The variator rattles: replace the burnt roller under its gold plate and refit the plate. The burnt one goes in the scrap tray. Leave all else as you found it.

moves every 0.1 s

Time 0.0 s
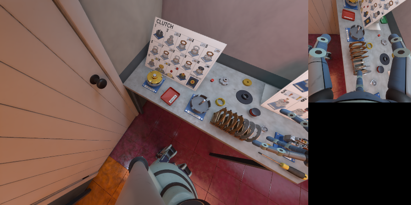C569 R603597261456562565587510549142t500418647i571541647m429541647e560508208

hold
R500497500
R500490500e500490500
R501481501e501480500
R502475501e501475500
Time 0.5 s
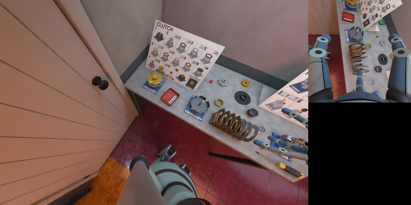C569 R603596261457562565587510549142t500418647i571541647m429541647e560508208

R502474501500500500500e500475499
R500475500e500475499
R500480500e502476500
R500483500e504477500
R500488499e506477500
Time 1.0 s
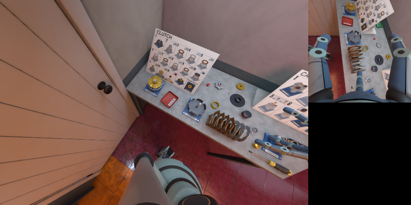C569 R604596262457562565587509549142t500418647i571541647m429541647e561508208

R499496499e507484500
hold
R498502499
hold
hold
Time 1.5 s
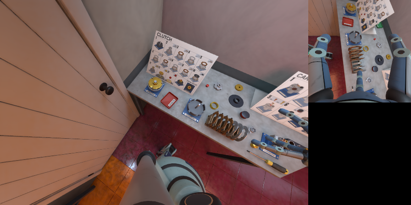C569 R604598262457562565587510549142t500418647i571541647m429541647e564506209

hold
R502500501 B504503507
B512509519
B521516534
B529522547
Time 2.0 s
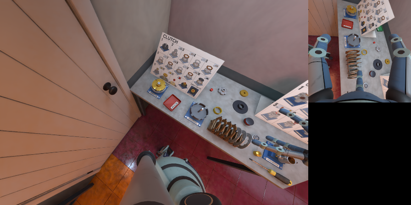C568 R604598262457562565587509549142t500418647i571541647m429541647e564506209

B535527558
B538531565
B540533569
B541534571
B541534569
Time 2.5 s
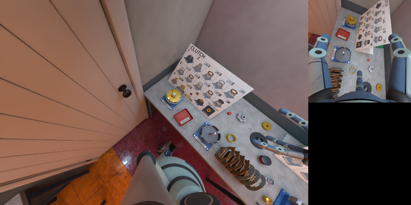C569 R604598262457562565587510549142t500418647i571541647m429541647e563506208

B538532565
B534527558
R499499499500500500500 B527521546
B520515533
R499499498 B511508519
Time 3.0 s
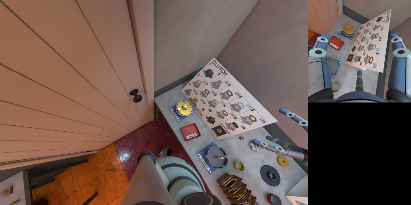C569 R604598261456563565587510549142t500418647i571541647m429541647e563506207

hold
hold
hold
hold
hold
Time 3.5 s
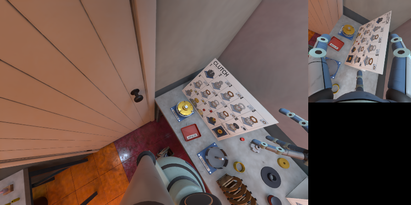C569 R604598262457562565587510549142t500418647i571541647m429541647e563506208

hold
hold
R495504504499498497500t500503500i497498500m503498500
R489510509498496494500t500512500i490494500m510494500
R481515515497494490500i490494500m510494500
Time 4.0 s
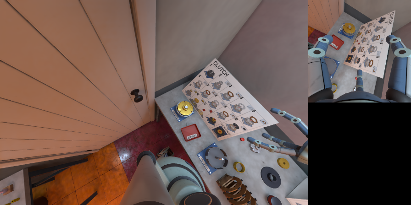C569 R602600263457565563586507551137t500423647i566538647m434538647e562506209

R476520519496492487500t500510499i491495499m509495499
R474522521495491486500t500506500i491495500m509495500
R474522522495490486500t500505500i490495500m510495500
R473523522495489486500t500505500i490494500m510494500
R473523522495489487500t500507500i490494500m510494500
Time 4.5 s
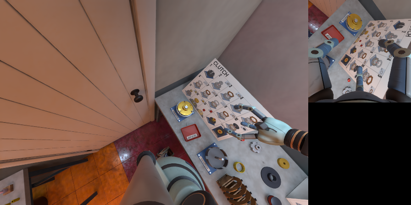C569 R586614276467581548573489568102t500437647i549528647m451528647e553504212

R473523522495489487500t500508500i490494500m510494500
R473523522494489487500t500508500i490494500m510494500
R473523522494489488500t500508500i490494500m510494500
R473523522494488489500t500509500i490494500m510494500
R473523522493487489500t500509500i489494500m511494500
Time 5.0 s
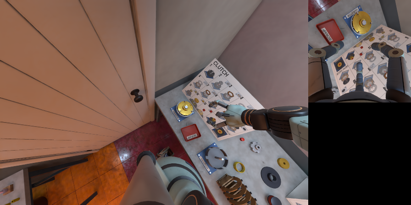C569 R572628287478592532552483584070t500450647i534520647m466520647e551505219

R473523522493487490500t500511500i495497500m505497500
R473524523493487490500t500512500i495497500m505497500
R473523522493488491500t500512500
R472523522492487491500t500503499i494497498m506497498
R473524522491487491500t500511497i483490494m517490494
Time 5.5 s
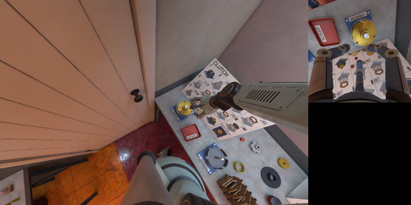C569 R557641299491599513527490596047t500464646i526515646m474515646e550510236

R475526521491487492500t500504499i496498499m504498499
R478526518492487494500t500511497i490494496m510494496
R486523512494490495500t500498502i509505503m491505503
R493518505496493496500t500497502
R498510501
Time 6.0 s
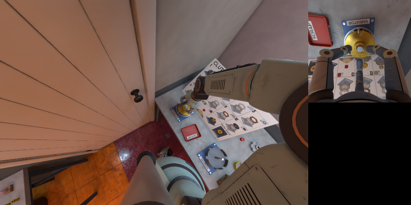C569 R549653305500600500508500600043t500469646i525514646m475514646e545520253

R500503500499499500500
hold
hold
R501505501
R502510501
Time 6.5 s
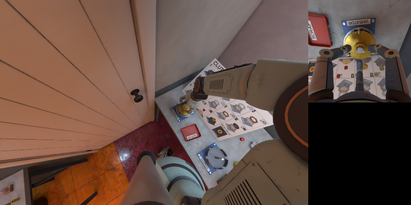C569 R549655305500600500508500600047t500469647i527516647m473516647e545521255

R502514502
R501515502
R501514501
R500511500
hold
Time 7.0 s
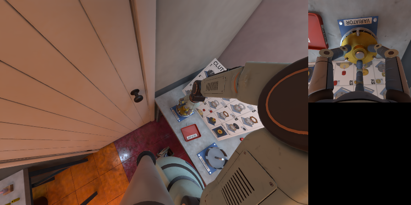C569 R550662306500600500508500600047t500468647i527516647m473516647e546525260

R500501499
hold
hold
Rt500505500i496498500m504498500
hold
Rt500505500i496498500m504498500
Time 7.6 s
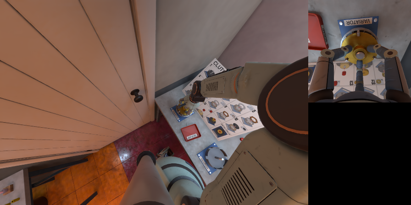C569 R550662306500600500508500600041t500472647i525514647m475514647e546525260

Rt500505500i496497500m504497500
Rt500505500i496497500m504497500
Rt500503500i499500500m504497500
Rt500508497i490494496m510495496
Rt500515493i480489490m519489490
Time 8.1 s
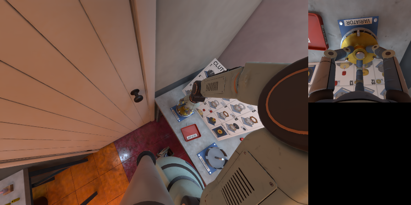C569 R550662306500600500508500600034t500476647i522513647m479512647e546525260

R500499500t500519491i476486487m523487487
R500493500t500514493i481489490m518489490
R500486500
R500480500t500515493i480488489m519489489
R499478501t500516493i479488489m520488489
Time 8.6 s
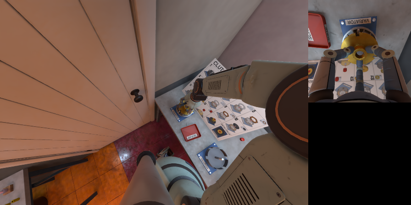C569 R550657306500600500508500600031t500477646i521512646m480512646e546522256

R493479505t500518491i476487486m523487487
R486483510t500520490i474486484m525486485
R476492516
R468501522
R463506526m524485485
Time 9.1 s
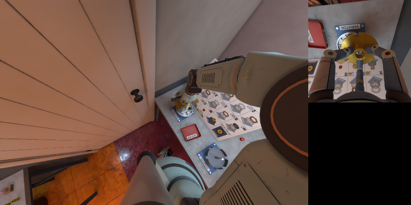C569 R540650313500600500508500600031t500477646i521512646m480512646e540521256

R462508526
R467515523
R474524518
R483534512
R492540506
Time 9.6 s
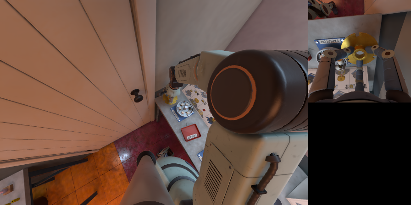C569 R524661323501600499508501600031t500477646i521512646m480512646e532532268

R498536502
R500527500
R501518499
R501511499
hold
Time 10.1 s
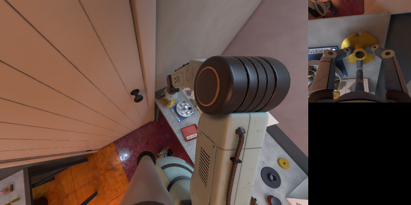C569 R523675324500600500508500600031t500477646i521512646m480512646e531541275

R500500500
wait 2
R500500500t500510496i486492494m513492494
Rt500499500i499500500m501500500
Rt500498500i502501500m498501500
Rt500497500i503502500m497502500
hold
Rt500498500
Rt500498500m499501500
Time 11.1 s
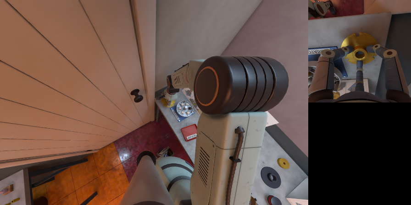C569 R523676324500600500508500600039t500473646i524514646m476514646e531541275

Rt500498500i501501500m499501500
R500496500m499501500
R500488500m499500500
R500477500500502500500
R500465500500506500500
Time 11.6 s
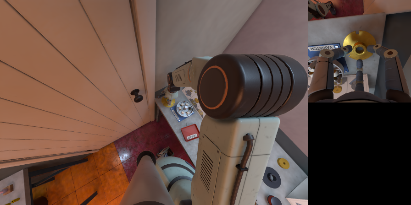C569 R523668324500600500510500599042t500471646i525515646m475514646e531538273

R502459498499510500500
R506458497499511500500
R514466493499511500500
R525478487499511500500
R535490483499511500500
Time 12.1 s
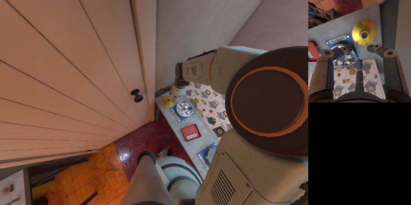C569 R529651321500600499528501596042t500471646i525515646m475514646e535525262

R542497480499512500500
R545501478498512500500
R545501478498512499500
R542501479499512499500
R535502482499510499500
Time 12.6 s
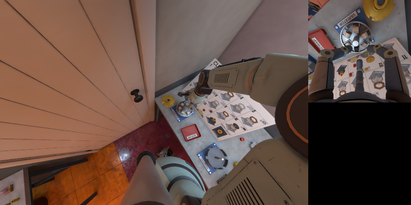C569 R555651308499600497551503586042t500471646i525515646m475514646e547521255

R525505487499507499500
R514510493
R506510498500501500500
hold
hold
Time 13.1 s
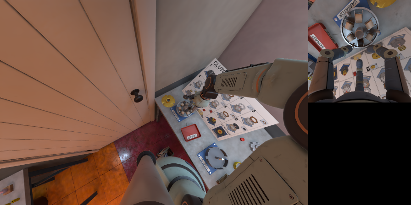C569 R560654305499600497555503583042t500471646i525515646m475514646e551523256

R499500500
hold
hold
R500502500t500504500i496498500m504498500
R500504500
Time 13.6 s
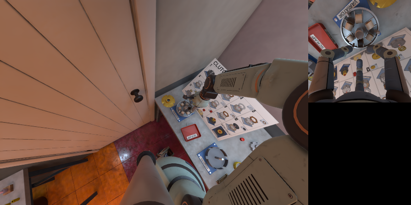C569 R560655305500600497555503584038t500473646i524514646m476514646e551523256

R500506500t500504500i496498500m504498500
R500506500t500504500i496497500m504498500
R500506500t500504500i496498500
R500506500t500504499i494496498m506496498
R500506500t500501500i499499500m501499500
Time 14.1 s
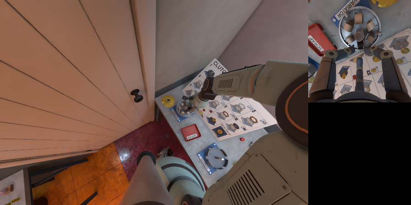C569 R560658305500600497555503584024t500479646i517510646m483510646e551525258

R500506500t500506498i492495497m508495497
R500506500t500498501i501501501m499501501
R500506500t500504499i494497498m506497498
R500506500t500498502i504502502m496502502
R500506500
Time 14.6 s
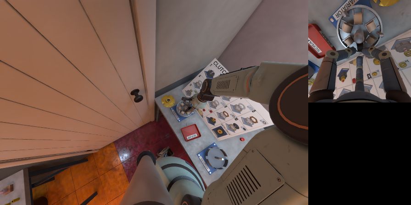C569 R560661305500600497555503584018t500482646i514508645m486508645e552526260

R500507501t500497501
R500507501
R500508500
R500509499
hold
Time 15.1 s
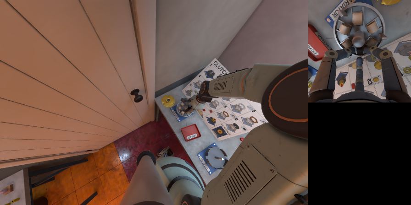C569 R560666305500600497555503584026t500479647i518510647m482510647e552529262

hold
Ri501501500
hold
Rt500505500i496498500m505498500
hold
Rt500505500i496497500m505497500
